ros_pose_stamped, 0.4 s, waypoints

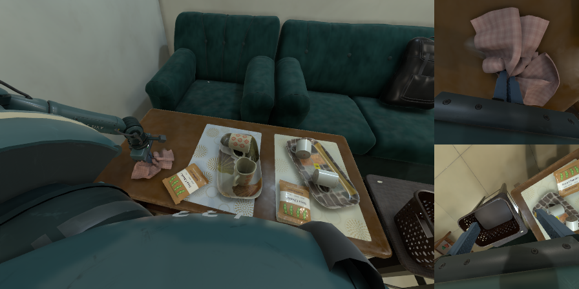R 424 -402 844, 0 0 -100, 0 100 0, 110. L 301 514 519, 6 8 -100, -87 -48 -9, 3. Base. Head 32 49. Camera 96 40 1099, 56 35 -75, 52 -85 0
right_pose: {position: {x: 0.4238, y: -0.4018, z: 0.8443}, orientation: {x: 0.000, y: 1.000, z: 0.000, w: 0.000}}
right_gripper: {position: 0.1100}
left_pose: {position: {x: 0.3007, y: 0.5136, z: 0.5188}, orientation: {x: -0.861, y: 0.506, z: -0.007, w: 0.048}}
left_gripper: {position: 0.0034}
base: {forward: 0.0000, left: 0.0000, turn_left: 0.000}
head: {pan: 0.550, tilt: 0.849}

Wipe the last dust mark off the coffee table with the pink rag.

right_pose: {position: {x: 0.4239, y: -0.4013, z: 0.8444}, orientation: {x: 0.000, y: 1.000, z: 0.000, w: 0.000}}
left_pose: {position: {x: 0.3303, y: 0.4535, z: 0.5147}, orientation: {x: -0.862, y: 0.506, z: -0.010, w: 0.018}}
left_gripper: {position: 0.0000}
base: {forward: -0.0002, left: -0.0001, turn_left: 0.000}
